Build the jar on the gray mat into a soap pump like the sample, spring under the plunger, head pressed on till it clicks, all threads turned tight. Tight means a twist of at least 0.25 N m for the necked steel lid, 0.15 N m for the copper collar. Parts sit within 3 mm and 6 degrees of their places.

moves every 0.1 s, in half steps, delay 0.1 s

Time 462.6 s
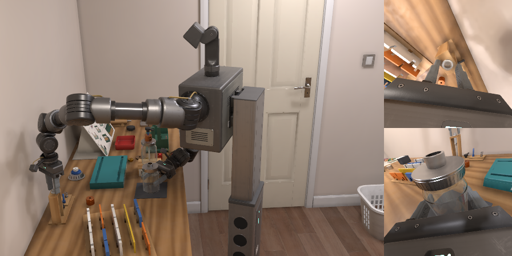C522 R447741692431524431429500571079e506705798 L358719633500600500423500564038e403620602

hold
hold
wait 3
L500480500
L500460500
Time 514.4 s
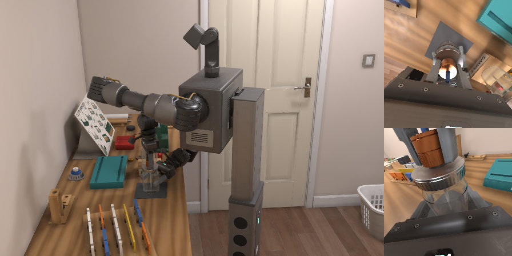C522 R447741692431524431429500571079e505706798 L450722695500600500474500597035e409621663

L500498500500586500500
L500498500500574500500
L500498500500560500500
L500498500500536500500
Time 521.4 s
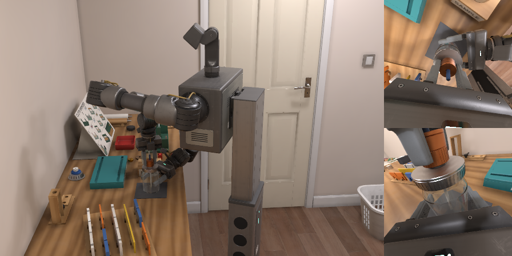C522 R447741692431524431429500571079e506706798 L450720695500600500595500532035e408624662

L500500500500570500500e500492500
L500500500500586500500
L500500500500600500500
L500500500500604500500
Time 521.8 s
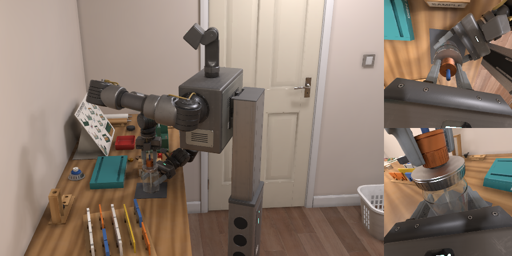C522 R447741692431524431429500571079e506706798 L450720695500600500598500480035e408623662

L500500498500608500500e500494500
L500500498500608500500
L500500500500608502500
L500500500500608502500
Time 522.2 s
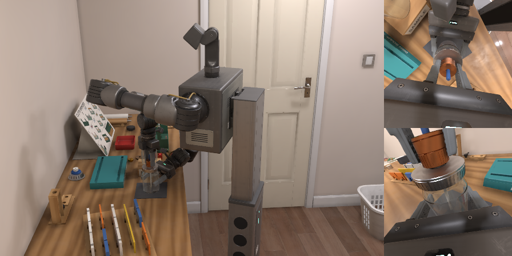C522 R447741692431524431429500571079e505706798 L450720695500600500556500417035e408623662

L500500500500610500500e502492504
L500500500500610500500
L500500500500608500500
L500500500500608500500
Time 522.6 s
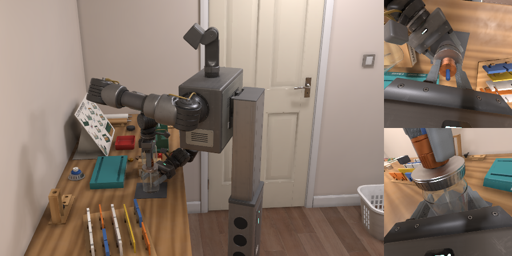C522 R447741692431524431429500571079e505706798 L450720695500600500482500402035e408622662

L500500500502608500500
L500500500502608500500e504492503
L500500500502608500500
L500500502500608500500
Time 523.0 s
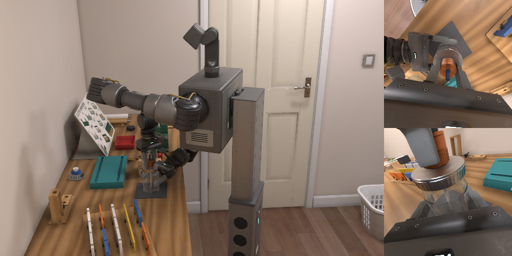C522 R447741692431524431429500571079e506706798 L450720695500600500418500443035e409621662

L500500502500608500500
L500500500502610500500
L500500500502608500500
L500500500502608500500e504492503
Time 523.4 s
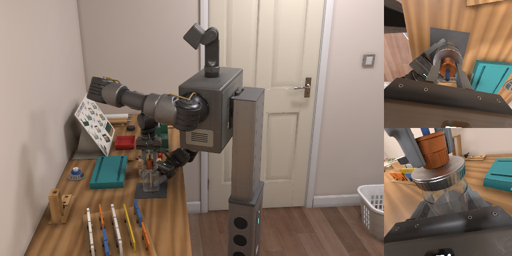C522 R447741692431524431429500571079e506706798 L450721695500600500404500526035e409621663

L500500502500608500500
L500500502500610500500
L500500500500612500500
L500500500502610500500
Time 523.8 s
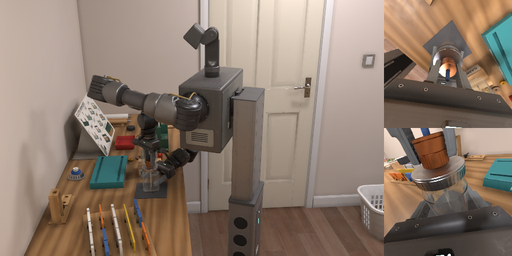C522 R447741692431524432430500571079e506706798 L450721695500600500441500581035e409620663

L500500498500612500500
L500500500500612500500e502492502
L500500500500606500500
L502500500500598500500
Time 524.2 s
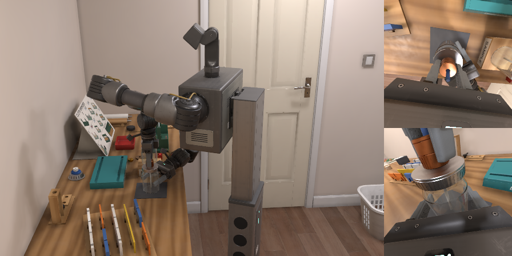C522 R447741692430524432430500572079e506707798 L450721695500600500515500599036e409619663

L502500500500582500500
L500500500500562500500
L500500500500538500500
hold
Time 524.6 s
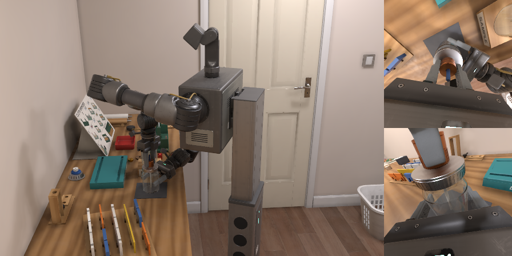C522 R447741692430524432430500572079e506707798 L450721695500600500561500579036e409619663

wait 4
L502502500
hold
hold
L500502500500510500500
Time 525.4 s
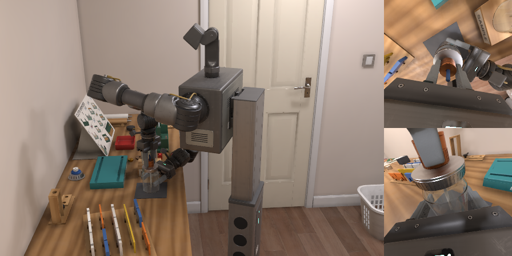C522 R447741692431524432430500571079e506707798 L450721695500600500564500577035e409619664

L502502500500518500500e500490502
L502502500500522500500e514464516
L500500500500520500500e525442525
L500500500500512500500e521456520
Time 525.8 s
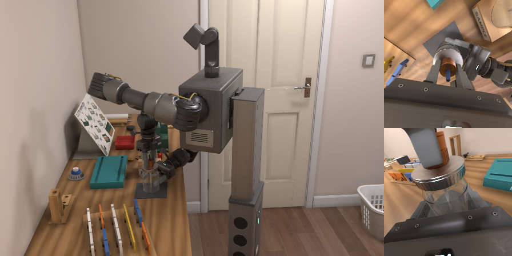C522 R447741692431524432430500571079e506707798 L450721695500600500570500571035e411616665

hold
L500500500500502500500
hold
hold
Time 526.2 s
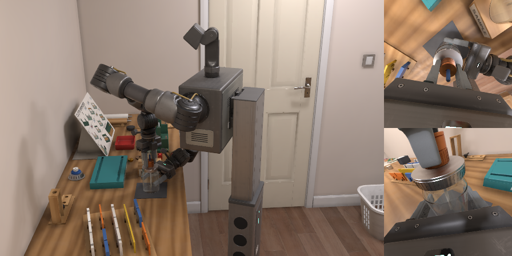C522 R447741692431524431429500571079e506706798 L450721695500600500574500567035e413611667

L500500500500500500510
hold
hold
hold
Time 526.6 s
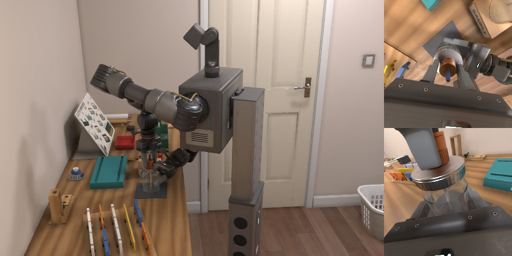C522 R447741692431524431429500571079e505706798 L450721695500600500574500567045e413611667

L500490498500498500500
L502474500500490500500
L500454500500482500500
L500438500500476500500
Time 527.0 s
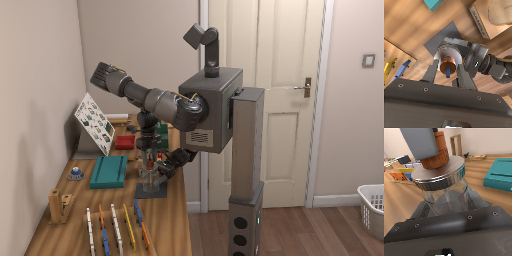C522 R447741692431524431429500571079e506706798 L450717695500600500571500571045e414609667

L496432497500472500496e515432474
L489432493500470502500
L468446484500468502500
L436470470502464504500
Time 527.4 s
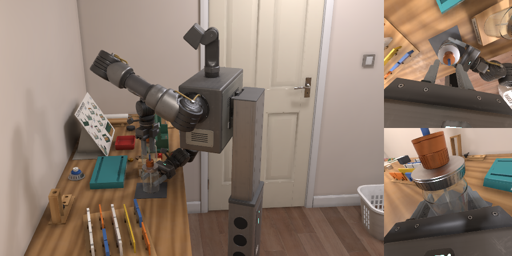C522 R447741692431524431429500571079e505706798 L449704694499600500555500583041e416596661

L408496457503462506500
L397510451503462508500
L399520452503462508500
L401526454503462510500e475522433
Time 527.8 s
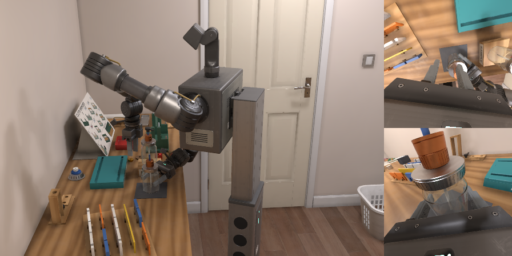C522 R447741692431524431429500571079e506706798 L430703686495600502531500595041e411594645

L403532454501462510500e479528442
L403536454501462510500e476544441
L406542456499464508500e475560443
L408546455499464508500
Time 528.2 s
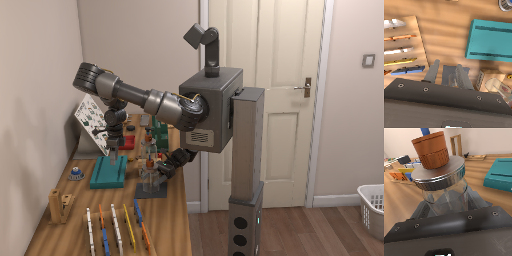C522 R447741692431524431429500571079e505706798 L407711675488599500501500600041e404604628

L408548455499462508500
L408546455499462510500e485558462
L410546457499464510500e486562470
L412548457497464508500
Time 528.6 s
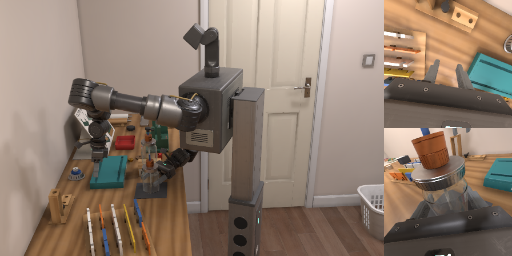C522 R447741692432524431429500571079e505706798 L391720667484599496477500597041e402613622

L410548455497464508500
L410548455497462508500
L410546457497462508500
L412544457497464508500
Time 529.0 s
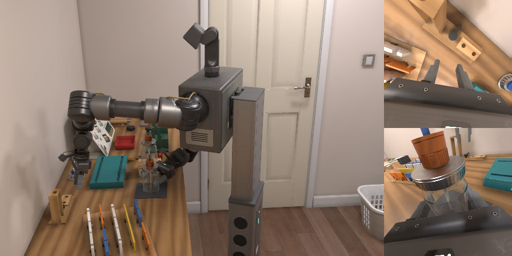C522 R447741692431524431429500571079e506706798 L372730657481597489452501588041e400623620

L421540462497470508500
L442530475497478506500
L466516488499486504500
L485506496
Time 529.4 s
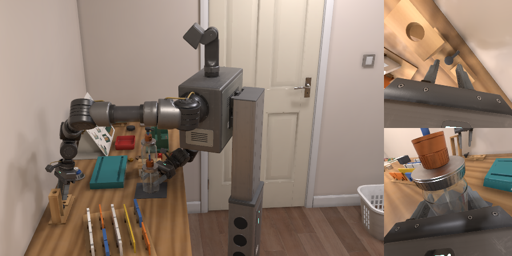C522 R447741692431524431429500571079e506706798 L357737650480596482435500576041e399632623

hold
hold
hold
hold
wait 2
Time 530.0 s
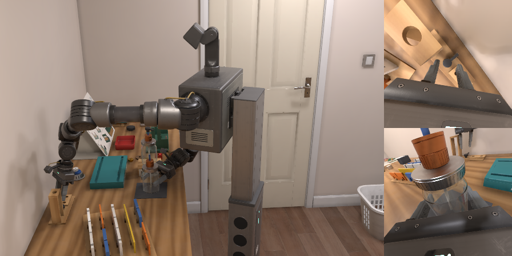C522 R447741692431524431429500571079e506706798 L356738650479596482434500576041e399633624

hold
hold
L500500502
hold
L500500502
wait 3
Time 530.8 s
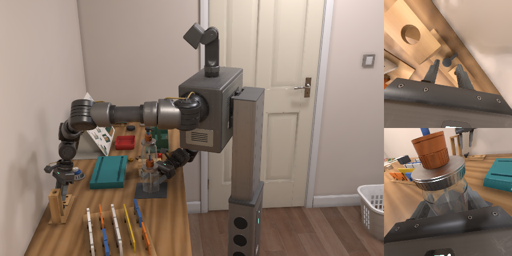C522 R447741692431524431429500571079e506706798 L356738650479596482434500576041e399633624

L500512500
L500526500
L500542500
L500550500
